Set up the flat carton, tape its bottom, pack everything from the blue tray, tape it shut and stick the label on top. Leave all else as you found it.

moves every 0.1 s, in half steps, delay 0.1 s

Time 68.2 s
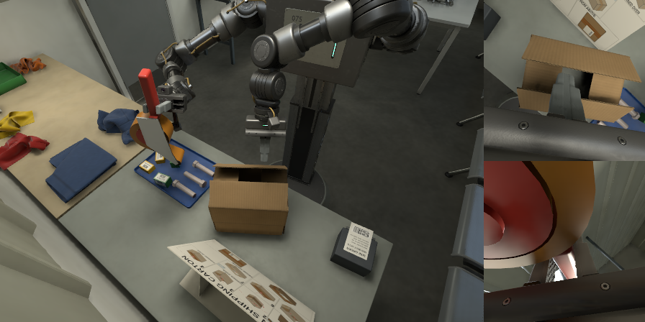C551 R438600369495454412599509489022e422636490 L509648365495591460401500511000e562551381

R506494503500502502500
L504498502
hold
hold
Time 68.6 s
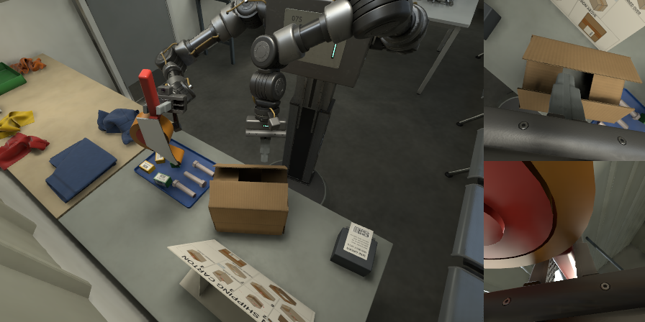C551 R439600369494454412599509489022e422636489 L510648364496591460401500510000e563551381

hold
hold
R504506500 L502506502508482519513 B500500500
R506516501 L502514504516464538525
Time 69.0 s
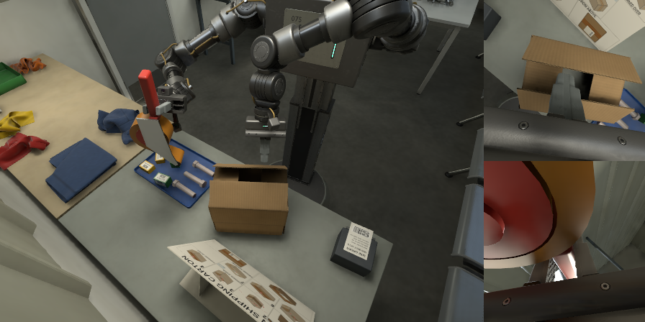C551 R439600369494454412599509489022e422636489 L510648364496591460401500510000e563551381

R508522499 L502518502523456547500
R508522497 L500518500525456545538
R506522499 L498516502528454543500
R504522500 L497516506532454540522
